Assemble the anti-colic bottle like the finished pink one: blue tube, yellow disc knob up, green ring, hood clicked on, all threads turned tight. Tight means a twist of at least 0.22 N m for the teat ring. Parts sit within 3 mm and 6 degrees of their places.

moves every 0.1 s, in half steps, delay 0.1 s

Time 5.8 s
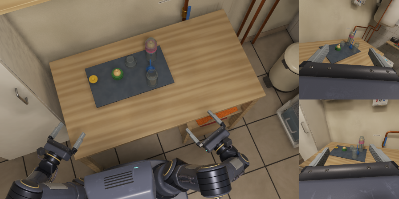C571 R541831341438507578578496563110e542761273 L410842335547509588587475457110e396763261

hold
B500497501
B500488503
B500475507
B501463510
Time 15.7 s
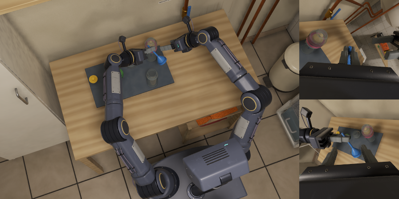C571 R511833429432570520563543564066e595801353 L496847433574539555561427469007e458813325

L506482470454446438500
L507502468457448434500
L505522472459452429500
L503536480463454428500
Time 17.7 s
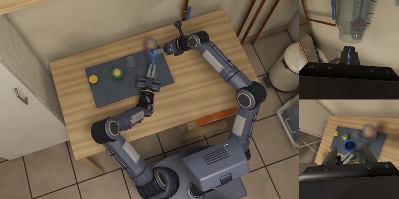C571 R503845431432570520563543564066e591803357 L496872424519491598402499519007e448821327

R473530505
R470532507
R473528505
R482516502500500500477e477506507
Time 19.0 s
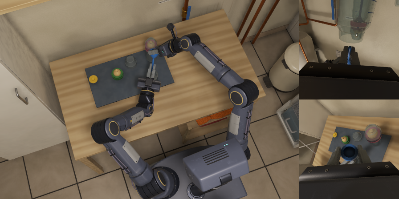C571 R496853433432570520564543564046e585806360 L495872424519491598402500519012e448821326

hold
hold
L501498496
R500502494506500500500 L499500485
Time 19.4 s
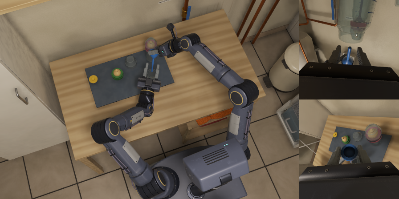C571 R495853433432570520563543564045e585806360 L495872424519491598402500519044e448821326

R498506487513500498500e500486481 L495502471
R495514473527500496500e499472460 L489504452501500504500
R492524461538500494500e499466442 L483506437500498513496
R493538451547500493500e493466434 L471508431499494534500
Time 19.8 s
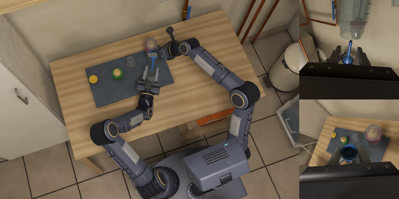C571 R495855431433569527564536568045e585803355 L494873419519492598402499519044e447819324

R493548451549500492500e481472438 L459512435498492554500
R495560460541500491500e470482458 L440514448496490575500
R497568472528500493500e464494481 L426518464493490588500
R500568483516502495500 L417520478490494596500
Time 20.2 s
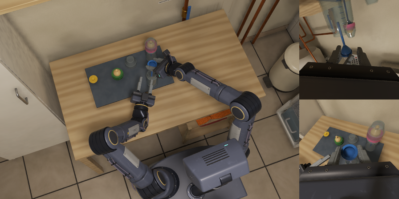C571 R493865421437560549565507576045e582797343 L485875405515500599408463514044e449811313

R503562492 L412522487488498595500
R501546496502500501500 L411520495487500593500
R503534499 L411520501487504595500
R501520498 L408522504484508596500
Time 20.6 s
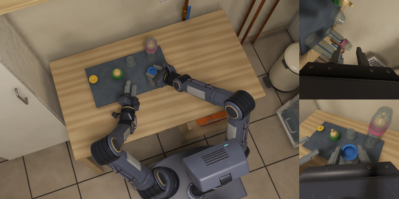C571 R493878419438558553566500576045e577798346 L466880402507515599454413517040e452805304

R501508498 L409524507483512593500
L410524509481516593500
L413526513478518590500
L412528516475522591500
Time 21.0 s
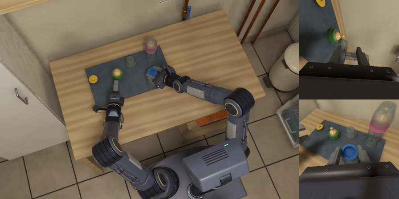C571 R493881419438557554565500576045e577799348 L446885404500530595523407530040e453804303

L413528521474528588500e505512535
L416532524473532586500e502518543
L421536528471532583500
R501500498 L434540532475532574500
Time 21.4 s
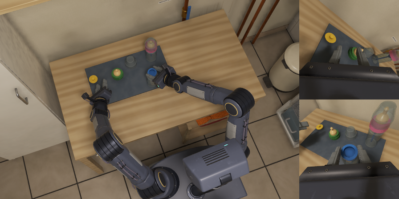C571 R493881419438557554565500576045e577799348 L427892408493546588580449532040e454806310

L450538534477530560500
L469532528484520541500
L483522519490512524500
L497508509497506509500
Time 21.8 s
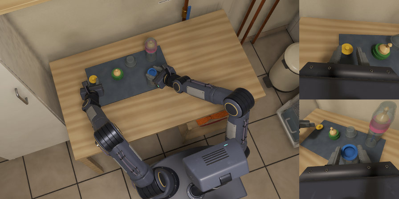C571 R493881419438557554565500576045e577799348 L416901415488556582598495518040e453812320

hold
hold
hold
hold
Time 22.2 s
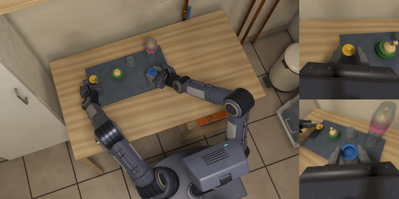C571 R493881419438557554565500576045e577799348 L415902417488557581599500515040e453814322

L503498499
hold
L503498499
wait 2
L502506507
L499516515499498502500
L499526523
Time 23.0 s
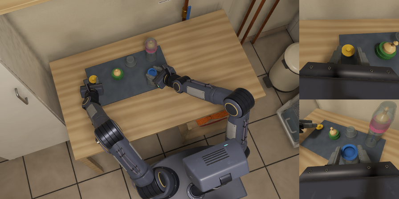C571 R493881419438557554565500576045e577799348 L415903418488557581599500515040e453814322

L497530527
L497524522
R501500498500500500517 L497514514500500500470
L500506506
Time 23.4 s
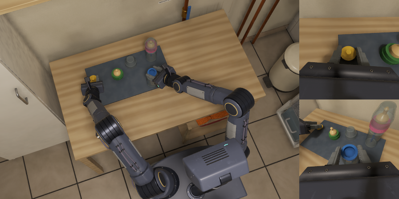C571 R493881419438557554565500576045e577799348 L414909423487557581599500516040e452819328

hold
L503498499
hold
hold
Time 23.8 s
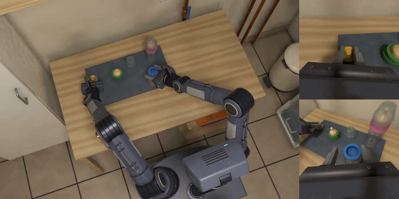C571 R493881419438557554565500576062e577799348 L414910423487557581599500516017e452820329

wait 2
R503498499 L503496499
R505494498 L505482498
R510490495503498503520 L511464498500502500500
R521496488508494509500 L530438498500504500500
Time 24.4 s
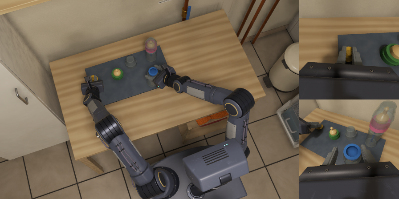C571 R493881419438558553565500576062e578799348 L414909423487558581599500516015e452819328

R534510482512490515500 L552420497500504500500
R541530478514488520500 L569418496500506500500
R543548474518486523500e578558580 L578426495500506500500
R534558476517484525500e564574585 L589432494500506500500
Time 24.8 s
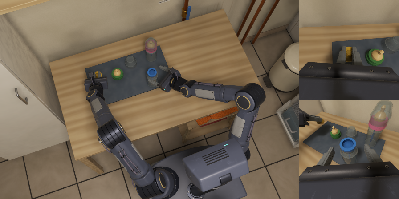C571 R499884415430547554561500579082e592804357 L424894423489557581599500513015e457810320

R522560480515486524500e559592592 L601436495500506500500
R512550489510490520500e549592580 L612440494500506500500
R503534497506494513500e528568554 L621444493500508500500
R498518499504496508500e509538529 L622448491500508500500
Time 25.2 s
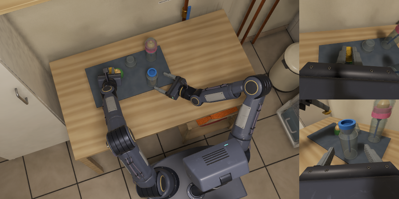C571 R504896412419529551553500585082e604821374 L445880422493557582600500509015e467801312

L621456493500506500500
L627464493500506500500
L629474494500506500500
L619492492500506500500
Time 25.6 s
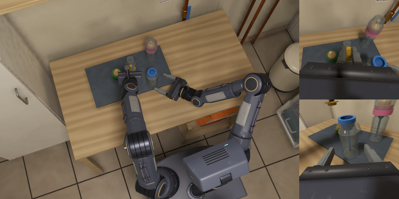C571 R504898412417526550552501586082e605825378 L471871421497557582600500503015e486795307

L599512494500506500500
L570526494500506500500
L541528497501504498500
L516518497
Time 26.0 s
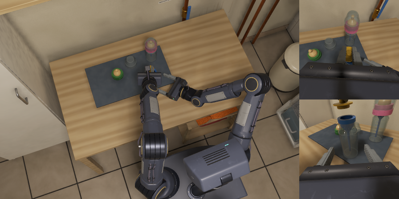C571 R504898412417526550552501586082e605825378 L493872420500557582600501499015e495795306

hold
hold
hold
hold
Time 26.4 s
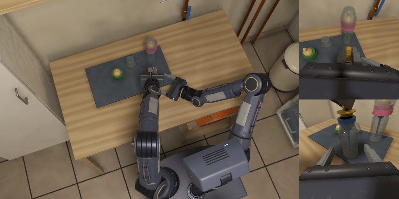C571 R504898412417526550552501586082e605825378 L495875420501557582600500499015e490795308

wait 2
R498498499 L499500497
hold
R498500499
L499498497
hold
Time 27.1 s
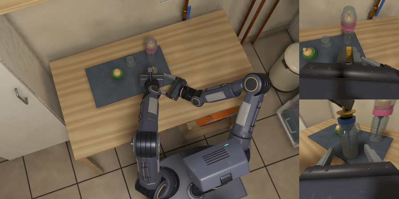C571 R504898412417526550552501586082e605825378 L494875420501557582600500499015e489795308

hold
hold
L499502496
L499506496
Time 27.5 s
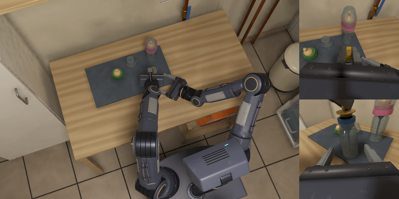C571 R504898412417526550552501586082e605826378 L494875419501557582600500499015e489795308

R499498497 L499510497
L501510498
L501508498
L501504498
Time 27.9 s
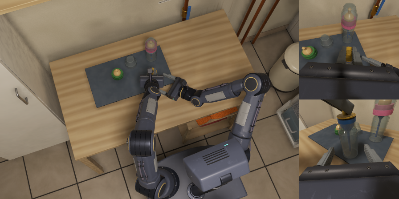C571 R504898412417526550552501586082e605826378 L494877419501557582600500499015e485796309

hold
hold
L501500498500500500517
hold
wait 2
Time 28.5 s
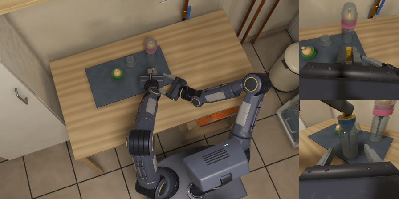C571 R504898412417526550552501586082e605826378 L494878419501557582600500499017e484796310

hold
hold
L499498497
L495500496494502500500
L492488499491502501540
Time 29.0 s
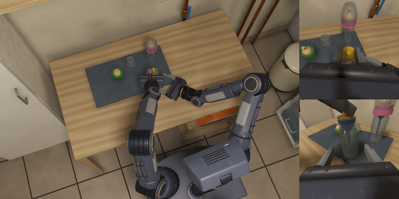C571 R504898412417526550552501586082e605826378 L494878419501558582600500499032e484796310

L486476504491502501540
L474470508489500502540
L464480507482500502540
L453488507475502504540
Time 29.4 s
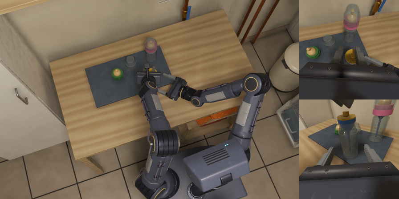C571 R504898412417526550552501586082e605826378 L490874421502565576600501497037e506797309

L428506513465504505540
L404524520451504507500
L392540520445506506500
L395550517446506505500
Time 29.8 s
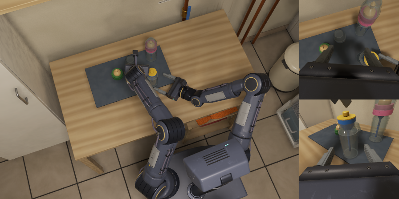C571 R504898412417526550552501586082e605826378 L474876424500584553600504494085e511805323

L407556512449506501500
L418558512453508503500
L431560510459508503500
L447558507464506500500
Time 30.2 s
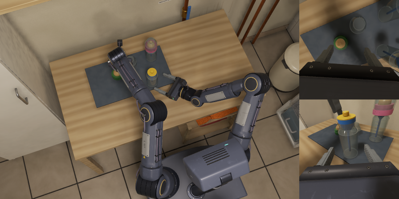C571 R504898412417526550552501586082e605825378 L454889428500598518599503487085e496824347

L463548502472504501500
L477538499483502500500
L492520497492502499500
hold
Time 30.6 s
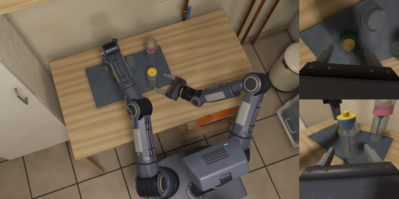C571 R504898412417526550552501586082e605825378 L447899428500600500599500485085e481843356

L501500498
hold
hold
hold
R490500503 L501508498
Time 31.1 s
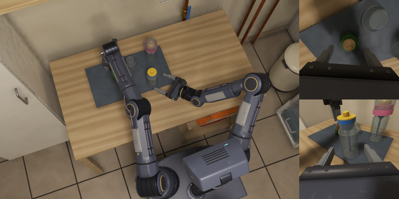C571 R504898412417526550552501586082e605825378 L447899428500600500599500484085e479845357

R482504511503500499500 L501520498
R469508517 L501534498
R461510522 L501542498502500501500
R457510521 L501548498
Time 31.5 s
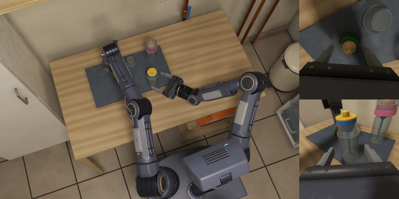C571 R499899415417526550552500586082e602827380 L447905428500600500599500484085e480846357

R461510521 L503544499
R472506514 L503530499
R482504509500500500460 L501518498500500500460
R492500504500500500460 L501508498500500500460
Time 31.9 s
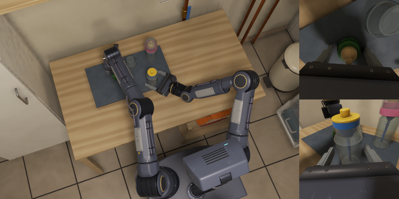C571 R491902419417526550552500586082e596831383 L447913429500600500599500484085e482848358

R498500499500500500460 L501500498500500500460
L501498496500500500460
R501498498500500500460 L499498496500500500460
R501498498500500500490 L499498497500500500490
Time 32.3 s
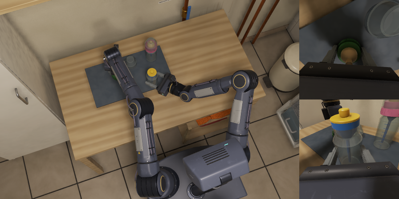C571 R491902420417526550551500586059e595832384 L447914428500600500599500484063e482848358

R501498498500500500490 L501496498500500500490
R501498498500500500490 L505484498500498500490
L508464496
L520436492502494501500
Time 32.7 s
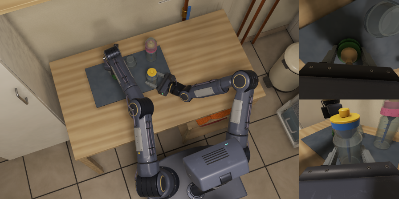C571 R491902420417526550551500586059e595832384 L447912429500600500599500485063e482848358

L536414489500492500500e525462488
L554402485500490500500e537456485
L565402482500488500500
L579400479500488500500
